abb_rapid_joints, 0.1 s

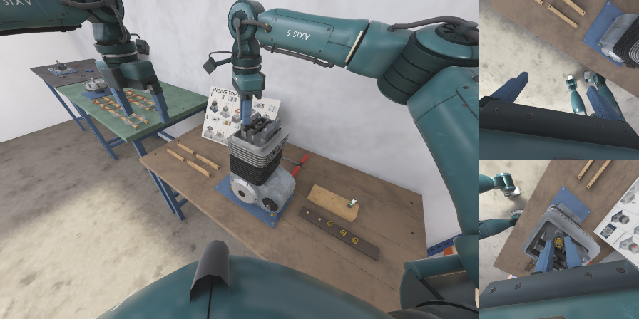R joints 109 18 -94 72 -73 97 -42, 522 -78 358, 0 0 -100, 99 11 0, 21. L joints 125 29 -116 76 -59 91 13, 525 183 386, 0 0 -100, -46 -89 0, 110. Torso joints 348. Base. Head -7 43. Camera 112 -10 582, 73 -9 -68, -13 -99 0
T_ROB_R: MoveAbsJ [109.4,18.4,-94.2,72.3,-73.0,97.4,-42.0], vmax, fine, tool0;
T_ROB_R: g_MoveTo 21.1;
T_ROB_L: MoveAbsJ [125.1,29.0,-115.7,75.8,-59.2,91.1,12.9], vmax, fine, tool0;
T_ROB_L: g_MoveTo 110.0;
Set_torso [348.2];
Set_base [0.0,0.0,0.0];
Set_head [-7.3,42.9];

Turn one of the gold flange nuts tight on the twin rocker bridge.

T_ROB_R: MoveAbsJ [107.7,18.5,-91.6,72.3,-75.0,99.0,-70.6], vmax, fine, tool0;
Set_base [0.1,0.1,0.0];
Set_head [-7.1,42.9];
